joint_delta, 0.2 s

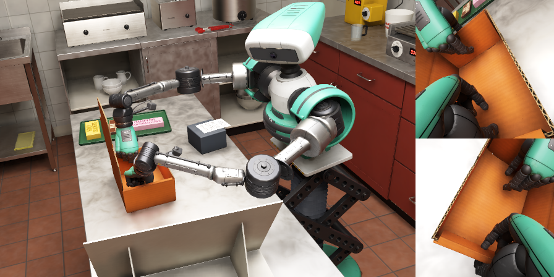R joints 99 22 -81 58 94 -88 -47, 607 -122 46, -5 -40 -91, 11 91 -41, 5, tips 16 34 122, 15 65 124, 7 45 65, -10 42 58, -21 41 53. L joints 83 28 -65 69 95 -72 -46, 606 61 18, 1 -1 -100, -18 98 -1, 13, tips 17 -28 124, 15 -69 126, 7 -43 74, -10 -40 66, -21 -39 60. Torso joints 202. Base. Camera 751 1282 842, -25 -85 -47, -95 32 -6

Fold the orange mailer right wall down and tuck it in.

R501487495483495498497495t503522492i504478493m500500499r500500499l500500500 L485495495488499510486501t500500500i500498500m500500500r500500500l500500500 T499 B500500500
